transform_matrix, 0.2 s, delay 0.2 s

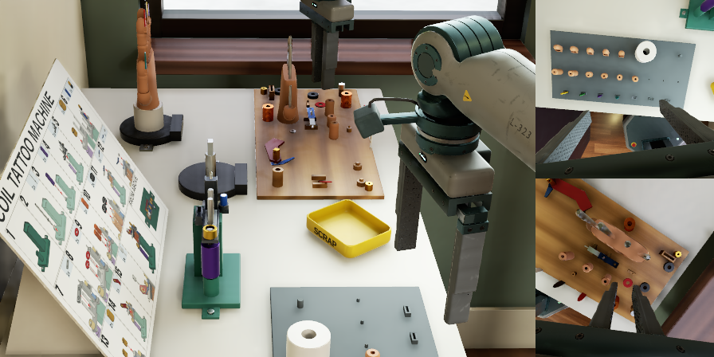R 398 -579 67, 0 1 -100, 18 -98 -1, 28. L 527 194 178, 0 0 -100, 0 -100 0, 128. Base. Camera 914 925 767, -23 -83 -50, -97 25 1
right matrix: 0.984 0.177 0.001 0.398 0.177 -0.984 0.006 -0.579 0.002 -0.006 -1.000 0.067; gripper: 0.028
left matrix: 1.000 0.001 -0.002 0.527 0.001 -1.000 0.002 0.194 -0.002 -0.002 -1.000 0.178; gripper: 0.128
base: 0.000 0.000 0.000

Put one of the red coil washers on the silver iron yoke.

right matrix: 0.987 0.160 0.002 0.398 0.160 -0.987 -0.004 -0.586 0.002 0.004 -1.000 0.034
left matrix: 1.000 0.001 -0.002 0.528 0.001 -1.000 0.000 0.194 -0.002 0.000 -1.000 0.178
